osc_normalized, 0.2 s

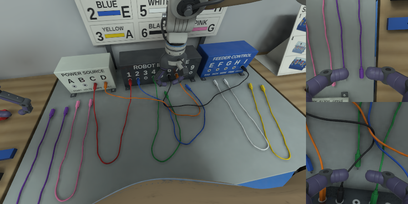R 430 -139 76, 0 0 -100, -9 100 0, 23, tips 0 -20 131, 0 19 131. L 345 339 126, 0 0 -100, 0 100 0, 23, tips 0 20 131, 0 -19 131. Base. Camera 108 -13 415, 59 -11 -80, -18 -98 0

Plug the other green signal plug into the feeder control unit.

[0.000, 0.009, 0.002, -0.004, 0.000, 0.000, 0.64, 0.000, 0.000, 0.000, 0.000, 0.000, 0.000, 0.000, 0.008, -0.003, -0.004, 0.000, 0.000, 0.64, 0.000, 0.000, 0.000, 0.000, 0.000, 0.000, 0.000, 0.000, 0.000]
